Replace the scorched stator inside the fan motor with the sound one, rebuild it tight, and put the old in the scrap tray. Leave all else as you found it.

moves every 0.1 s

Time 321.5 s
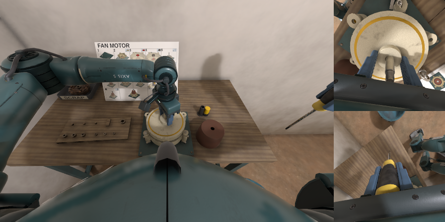C550 R597552302500600500466500406029e634532244 L498598323500600501448499586048e424539312 E500550

L499500499
L499499500
L499499500
L500499500
L501499500
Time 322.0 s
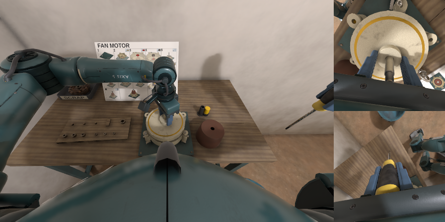C550 R597552302500600500466500406029e634532244 L498598323500600501449500586048e424539312 E500550

L503498500
L503498500
hold
L500499500
L499500500
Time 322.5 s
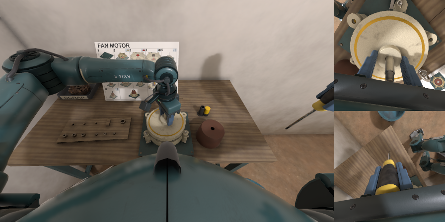C550 R597552302500600500466500406029e634532244 L498598323499600500449499586048e425539312 E500550

L499501500
L500501500
hold
hold
L500502500
L500505500
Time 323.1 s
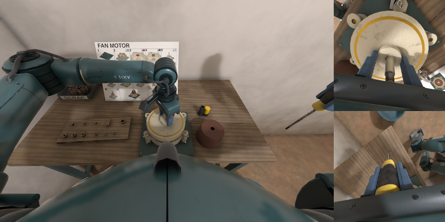C550 R597552302500600500466500406029e634532244 L498599323500600500449499586048e424539312 E500550

L500507500
L500510500
L499513500
L499509500
hold
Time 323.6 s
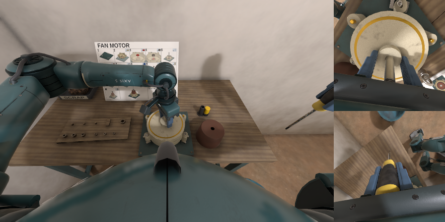C550 R597552302500600500466500406029e634532244 L498602323500600500449500586048e424541312 E500550

hold
L500502500
hold
hold
L499501500
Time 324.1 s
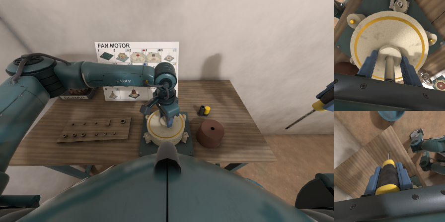C550 R597552302500600500466500406029e634532244 L498603323500600500449500586048e424541312 E500550

L499501500500500500514
L499500500
hold
hold
hold
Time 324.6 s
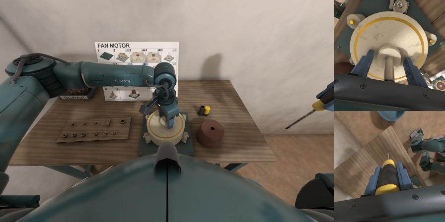C550 R597552302500600500466500406029e634532244 L498603323500600500449500586062e424541312 E500550

hold
hold
hold
R480502502500485500500 L500478500
R459504503500469500500 L500456500
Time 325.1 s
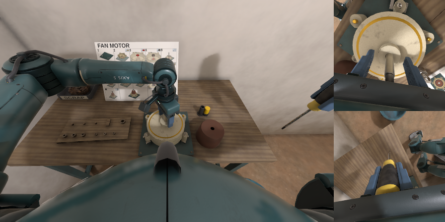C550 R592553302500600500480500402029e634531245 L498597323500600501449500586062e424540312 E500550

R449505504501461500500 L500445500e502469500
R450506504501461501500 L497448499e499468498
R450506503500462501500 L485455497500501501500e486474494
R450506503500462501500 L470465494500502501500e473484490
R449505504500461501500 L456477491500503500500
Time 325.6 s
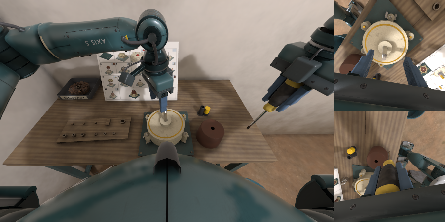C550 R566556304500600499548499412029e629523263 L490573321500600501450499587062e418526310 E500550

R450505504500461501500 L450484489500503500500
R450505504500462501500e475485541 L448487489500503500500
R451505504501462501500e471486540 L448487489500503500500
R451505504501462501500e467489540 L447488489499503501500
R451506504500462500500e464493540 L447488489499503501500
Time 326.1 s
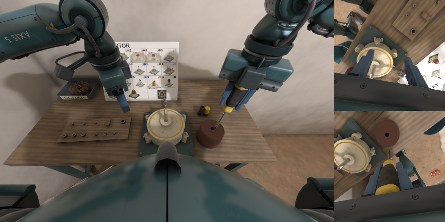C550 R540559306500600498593499464029e615516285 L462567315500600501455499589062e394525296 E500550

R451506504500462500500 L448487489500503500500
R451506504501462501500 L448487489500503500500
R451505504501462501500 L447487489500503501500
R452505504500462500500 L448487489499503501500
R452506504500462500500e452502525 L448487489499503501500
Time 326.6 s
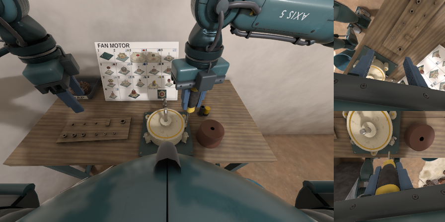C550 R517562308502600497597499526029e591516303 L438560310500600501460499592062e375528275 E500550

R451506504501462501500e452501520 L448487489500503500500
R451506505501462501500 L447487489500503500500
R454505504501464500500 L450488489500503500500
R466504503501473500500 L464491492
R480502502500484501500 L479495495500501501500
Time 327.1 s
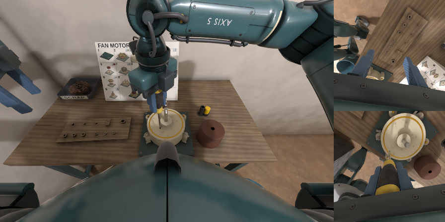C550 R493565309504600499563499578029e568518311 L413554304501600501464500593062e367531254 E500550

R488501502500489501500 L487496498
R489501502500490500500 L487496498500501501500
R487502501501490500500 L486497498e499498489
R487502501501491500500 L486497497e499496487
R488501501500491500500e493500500 L487496497e499495488
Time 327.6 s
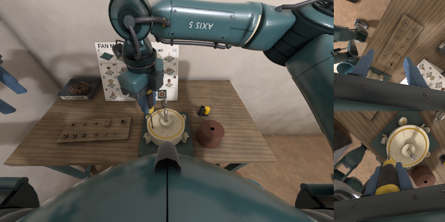C550 R486567310503600500547499588029e561519312 L405553303500600501466499594062e366531248 E500550

R488506502500490500500 L488497497500501500500e500498490
R485520502500488500500 L493498499e501497495
R485529501500488500500
R490520501
R497506500
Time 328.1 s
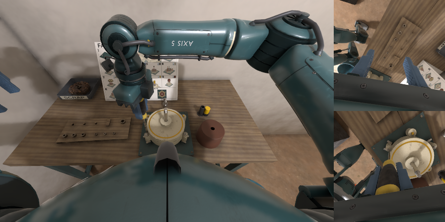C550 R479575311504600500530499595029e554523313 L402552302500600501467500594062e366530245 E500550

hold
hold
R498503499
R496507497
R496507497
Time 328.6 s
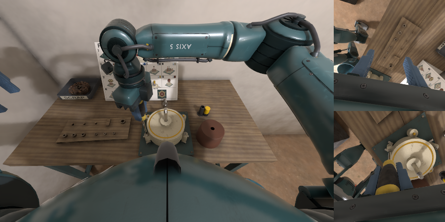C550 R479577310504600500531499595029e553524313 L402551302500600501467499594062e366530246 E500550

R498505499
R500505500
R500506500500503500500
R500506500500522499500
R501506500500544499500
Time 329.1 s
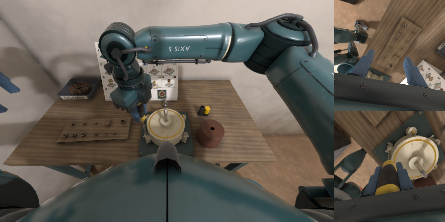C550 R478577310503600500549498587029e553524313 L402552302500600501467499594062e366530246 E500550

R501505500500555499500
R501505500500557500500
R501505500500557500500
R501504500500557500500
R500504501500557500500
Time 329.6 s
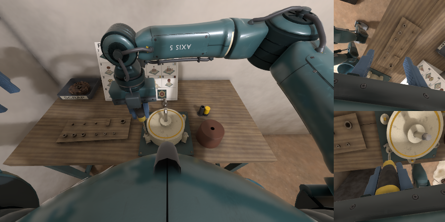C550 R478578310503600500600497504029e553522313 L402551302500600501467499594062e365530246 E500550

R500503501500558500500
R499502501501558500500e501490498
R500502501501557500500
R500502501501557500500
R500502501501557500500
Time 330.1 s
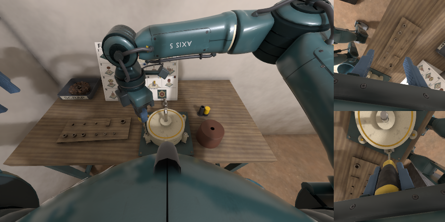C550 R479579310503600500556499417031e553518312 L402552302500600501467499594062e365530246 E500550

R500502501501557500500
R499502501501557500500e498487496
R500502501501558500500
R500502502501557500500
R500502502501557500500
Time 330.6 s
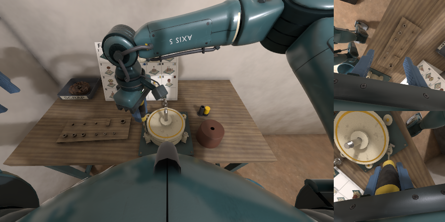C550 R479579311503600501458502409029e553512310 L402552302500600501467499594062e365530246 E500550

R500502501501557500500
R500502501501557499500
R500502501501557499500
R501502501501557499500
R501502500501556499500
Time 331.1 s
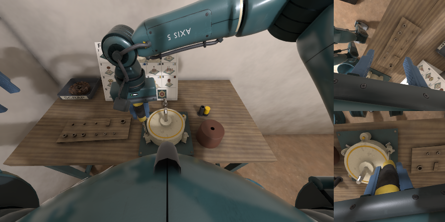C550 R479579311503600501401503489029e551506308 L402552302500600501467499594062e366530246 E500550

R502502500501556499500 L500500500
R502502500501557499500e493482490
R502502500501557499500
R501502500500553498500
R501502500500534498500
